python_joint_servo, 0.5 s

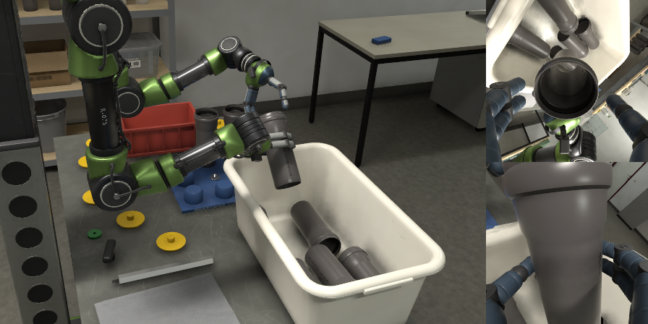R joints -1 -6 116 42 -90 14, 556 -85 306, 81 41 -42, 59 -56 58, 68, tips 0 -42 145, 12 43 147, -12 43 147. L joints -3 11 104 71 -71 146, 560 -6 380, 0 -73 -68, 58 -55 59, 96, tips 0 56 146, 12 -56 147, -12 -57 147. Torso joints 715. Base. Camera -37 -1298 1038, 32 80 -50, 93 -35 4
right.servo_j([-0.014, -0.101, 2.022, 0.734, -1.574, 0.249])
right.gripper.move(0.068)
right.move_thumb(0.000, -0.042, 0.145)
right.move_index(0.012, 0.043, 0.147)
right.move_middle(-0.012, 0.043, 0.147)
left.servo_j([-0.056, 0.199, 1.820, 1.234, -1.241, 2.549])
left.gripper.move(0.096)
left.move_thumb(0.000, 0.056, 0.146)
left.move_index(0.012, -0.056, 0.147)
left.move_middle(-0.012, -0.057, 0.147)
torso.move(0.715)
base.move(0.000, 0.000, 0.000)

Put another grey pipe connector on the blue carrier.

right.servo_j([-0.013, -0.101, 2.024, 0.734, -1.574, 0.249])
right.gripper.move(0.053)
right.move_thumb(0.000, -0.013, 0.138)
right.move_index(0.012, 0.019, 0.143)
right.move_middle(-0.012, 0.018, 0.143)
left.servo_j([-0.131, 0.182, 1.757, 1.216, -1.152, 2.493])
left.gripper.move(0.100)
left.move_thumb(0.000, 0.059, 0.145)
left.move_index(0.012, -0.058, 0.146)
left.move_middle(-0.012, -0.058, 0.146)
